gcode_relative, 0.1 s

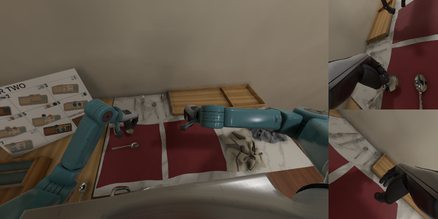R 401 -165 928, 0 0 -100, 100 -1 0, 30, tips 15 24 124, 21 69 126, 4 69 125. L 419 123 905, -5 17 -98, -72 67 15, 0, tips 15 -43 122, 21 -54 124, 4 -55 124. Base. Camera 127 -9 1402, 60 -8 -79, -13 -99 0

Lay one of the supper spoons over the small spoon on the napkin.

T1 G91 G1 X0.0 Y0.0 Z0.0 A0.0 B0.0 C0.0 S29.8
T2 G91 G1 X-2.8 Y-4.6 Z-0.5 A0.2 B-0.4 C3.2 S0.0
